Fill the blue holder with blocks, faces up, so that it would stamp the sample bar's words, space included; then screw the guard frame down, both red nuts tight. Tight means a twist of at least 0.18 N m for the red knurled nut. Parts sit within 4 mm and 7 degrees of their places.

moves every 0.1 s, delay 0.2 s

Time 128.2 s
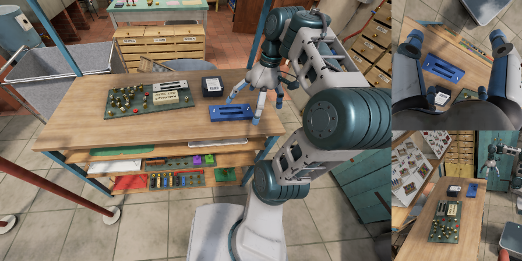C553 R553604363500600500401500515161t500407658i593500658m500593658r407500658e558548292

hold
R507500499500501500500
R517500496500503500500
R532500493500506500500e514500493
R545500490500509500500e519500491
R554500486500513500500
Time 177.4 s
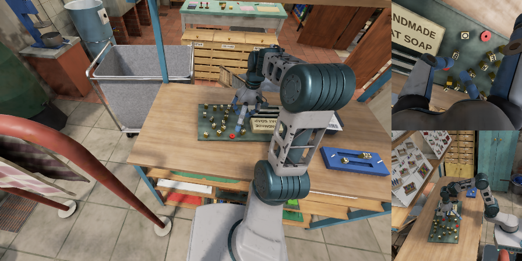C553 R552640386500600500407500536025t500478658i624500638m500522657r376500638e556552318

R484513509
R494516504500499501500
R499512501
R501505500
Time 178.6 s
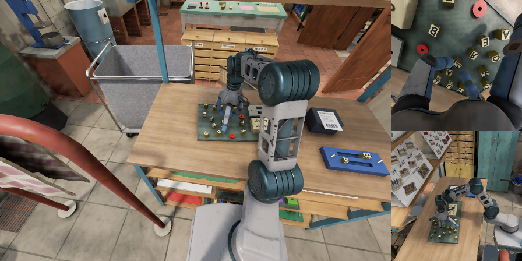C553 R538649393500600500403500525025t500478658i624500638m500522657r376500638e549557327

R500504500
R500501500
hold
hold
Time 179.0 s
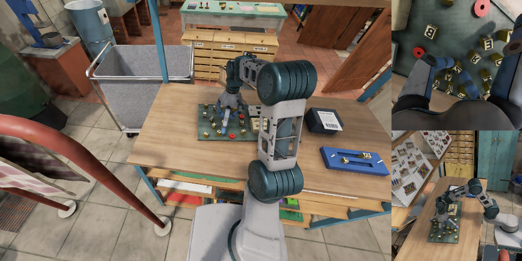C553 R538653393500600500403500526025t500478658i624500638m500522657r376500638e549557329

Rt500506500i502500498m500494501r498500498
hold
Rm500495500
Rm500496499
Rt500502499m500495498
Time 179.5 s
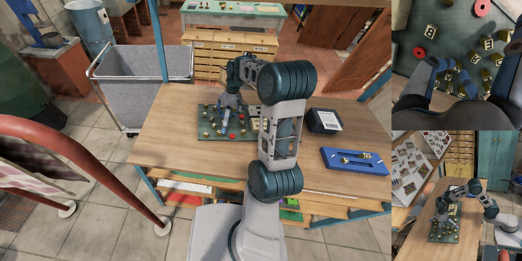C553 R538653393500600500403500526016t500483658i626500636m500518658r374500636e549557328

Rt500503498m500493497
Rm500491496
Rt500504497m500491495
Rt500505497m500490495
Rt500506497
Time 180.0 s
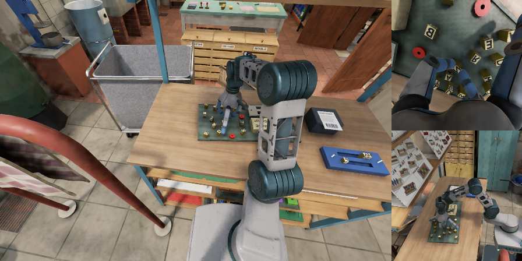C553 R538653393500600500403500526014t500483658i626500636m500516658r374500636e549557328

hold
hold
R500489500
R500478500
R502467499500501500500
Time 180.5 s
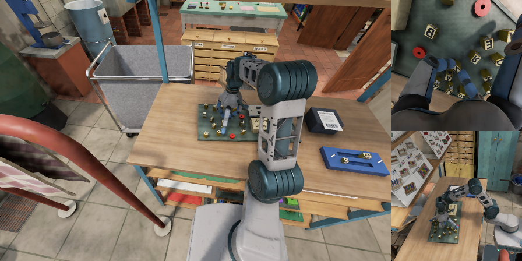C553 R538652393500600500403500526014t500483657i626500636m500516657r374500636e549557328

R507463497500503500500
R517471492500506500500
R530484487500508500500
R544494482500510500500
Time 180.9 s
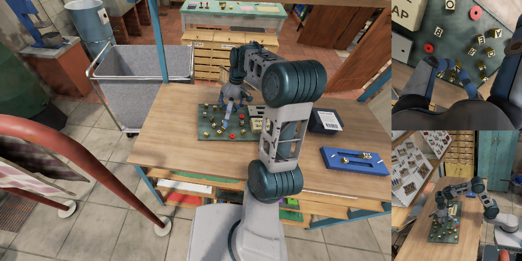C553 R540639392500600501404500529014t500483657i626500636m500516657r374500636e550555324

R554498477499513500500e527494478
R558500475499516500500
R559500475500518500500
R558500475500519500500
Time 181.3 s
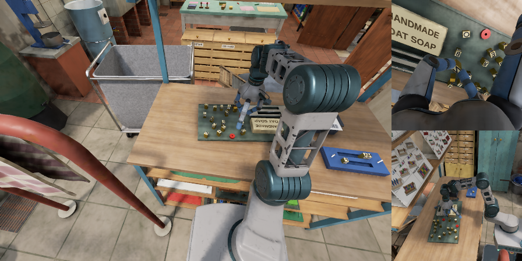C553 R560636384500600500411500545014t500483657i626500636m500516657r374500636e558552315

R559500474499520500500
R559501475499521500500
R559500476500522499500
R559500475500522499500
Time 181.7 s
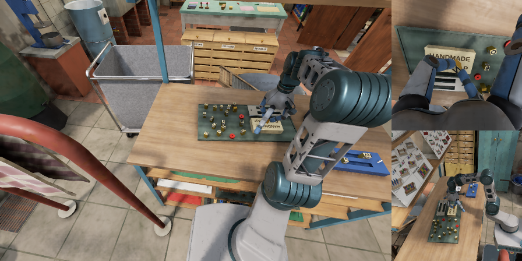C553 R585636373499600500428499569014t500483657i626500636m500516657r374500636e568550306

R558500474499522500500
R558501475499521500500
R559500476500521499500
R559500475500521499500
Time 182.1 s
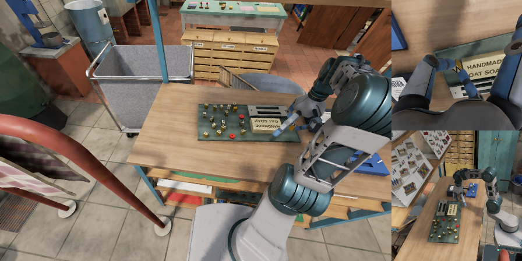C553 R610637362499600500454500589014t500483657i626500636m500516657r374500636e577550302

R559500475500521500500
R558501475500519500500
R558500475500518499500
R558500475500517499500
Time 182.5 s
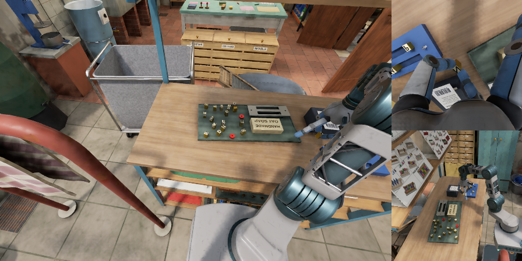C553 R636637351499600500483500599014t500483657i626500636m500516657r374500636e588552300

R558500475500516499500
R555502477500513499500
R548504479500510499500
R535512485500506499500
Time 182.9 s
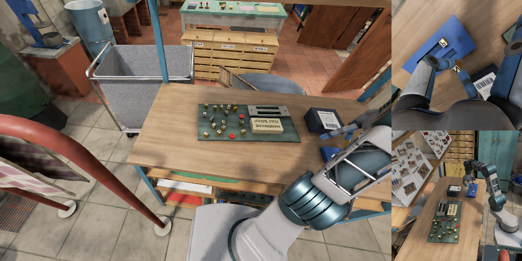C553 R661637340499600500508500600014t500483657i626500636m500516657r374500636e602556299

R523520491500503499500
R512521497
R505516499
R501509500
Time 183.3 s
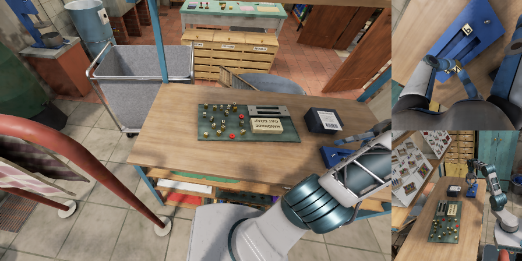C553 R674643335499600500516501599014t500483657i626500636m500516657r374500636e613563299

R499503500
hold
hold
hold
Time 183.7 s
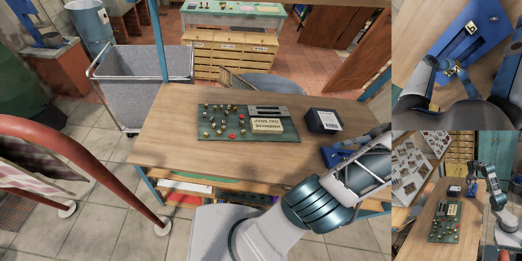C553 R675647335500600500516500599014t500483657i626500636m500516657r374500636e615564300

hold
R500500500
R502501500
R502503501
R501505500
R500505500
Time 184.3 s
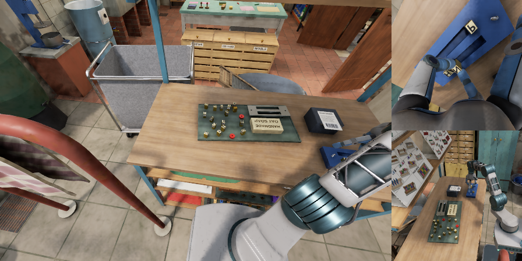C553 R676647335500600500516500599014t500483657i626500636m500516657r374500636e615564300

R501504500
R501504500
R501505500
R500505500
